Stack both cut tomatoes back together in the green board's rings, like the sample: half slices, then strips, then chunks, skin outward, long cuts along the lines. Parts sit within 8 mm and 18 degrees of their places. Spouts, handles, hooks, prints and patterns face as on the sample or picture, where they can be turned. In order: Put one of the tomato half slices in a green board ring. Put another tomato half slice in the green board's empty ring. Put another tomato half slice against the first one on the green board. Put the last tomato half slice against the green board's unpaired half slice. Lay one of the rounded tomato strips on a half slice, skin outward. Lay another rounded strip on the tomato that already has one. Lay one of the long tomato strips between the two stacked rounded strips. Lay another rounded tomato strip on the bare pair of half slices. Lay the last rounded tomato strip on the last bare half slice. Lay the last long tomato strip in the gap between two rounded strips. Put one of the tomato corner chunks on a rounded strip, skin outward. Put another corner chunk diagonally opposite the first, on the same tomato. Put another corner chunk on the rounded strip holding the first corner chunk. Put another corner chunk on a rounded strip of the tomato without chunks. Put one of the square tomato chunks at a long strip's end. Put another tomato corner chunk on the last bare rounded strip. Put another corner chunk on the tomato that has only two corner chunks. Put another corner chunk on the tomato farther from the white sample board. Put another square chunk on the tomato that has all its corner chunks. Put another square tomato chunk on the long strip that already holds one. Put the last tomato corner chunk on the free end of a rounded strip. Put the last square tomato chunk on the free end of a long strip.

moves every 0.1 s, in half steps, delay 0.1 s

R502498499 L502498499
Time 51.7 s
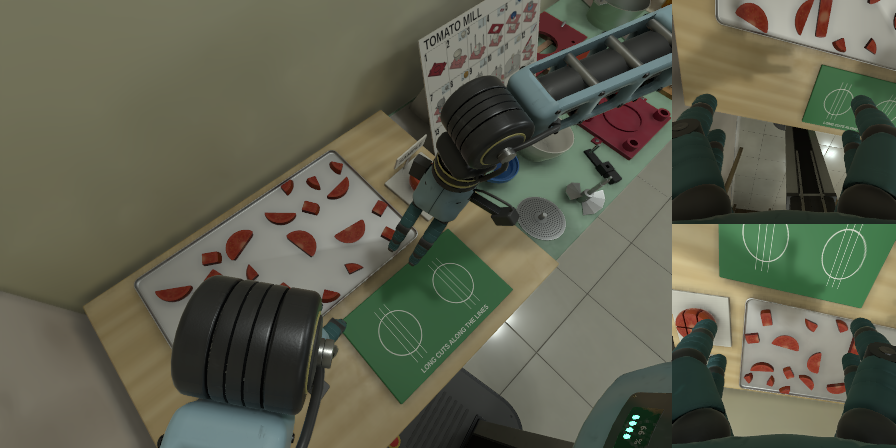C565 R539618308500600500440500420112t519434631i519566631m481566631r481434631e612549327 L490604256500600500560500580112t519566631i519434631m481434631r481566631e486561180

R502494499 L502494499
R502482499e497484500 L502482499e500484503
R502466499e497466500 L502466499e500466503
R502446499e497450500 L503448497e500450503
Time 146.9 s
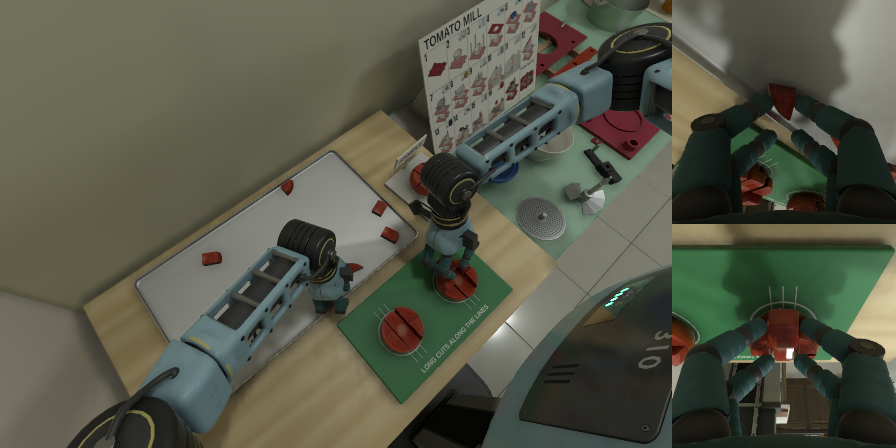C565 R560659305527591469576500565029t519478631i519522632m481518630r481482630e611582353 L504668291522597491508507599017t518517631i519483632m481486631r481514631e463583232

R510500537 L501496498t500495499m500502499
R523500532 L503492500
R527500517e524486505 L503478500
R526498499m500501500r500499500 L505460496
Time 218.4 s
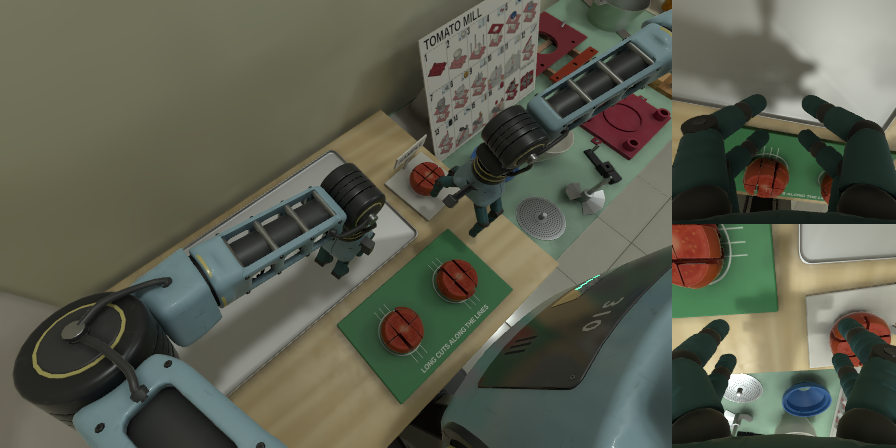C565 R568649333500600501439499580094t518445631i519555631m481556632r481444632e633560352 L507649306500600500561500579030t518523631i519477631m481478631r481522631e455575253

hold
hold
hold
R501498498
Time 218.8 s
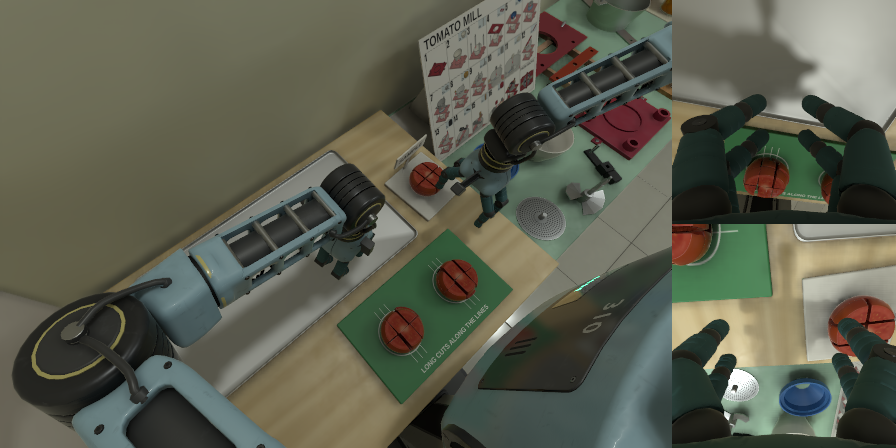C565 R570649337500600500439500580094t518445631i519555631m481556632r481444632e638561350 L507650305500600500561500579030t518523631i519477631m481478631r481522631e455575253

hold
hold
hold
hold
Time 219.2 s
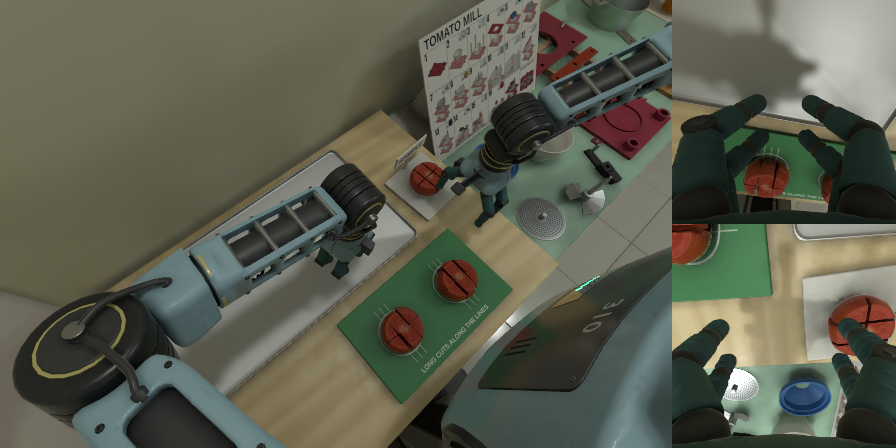C565 R570649337500600500439500580094t518445631i519555631m481556632r481444632e638561350 L507649305500600500561500579030t518523631i519477631m481478631r481522631e455575253

hold
hold
hold
hold
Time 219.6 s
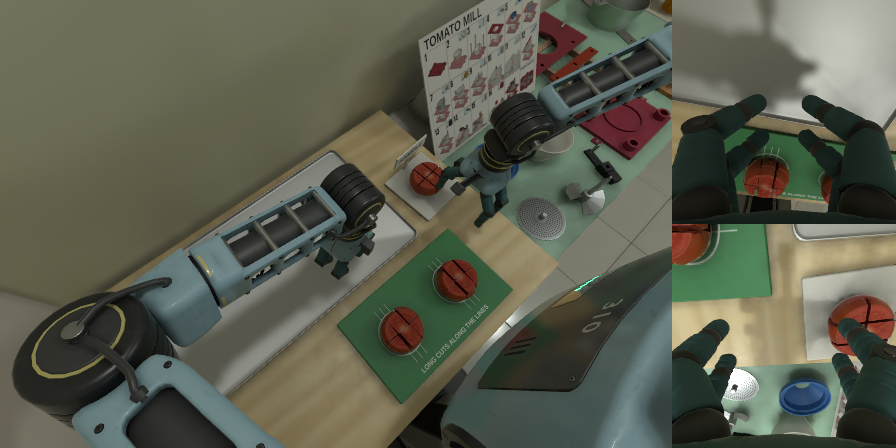C565 R570649337500600500439500580094t518445631i519555631m481556632r481444632e638561350 L507649305500600500561500579030t518523631i519477631m481478631r481522631e455575253

hold
hold
hold
hold
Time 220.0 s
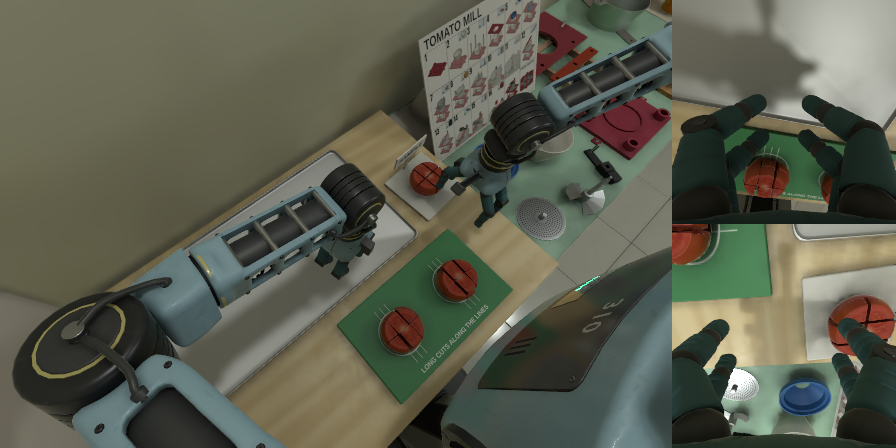C565 R570649337500600500439500580094t518445631i519555631m481556632r481444632e638561350 L507649305500600500561500579030t518523631i519477631m481478631r481522631e455575253

done
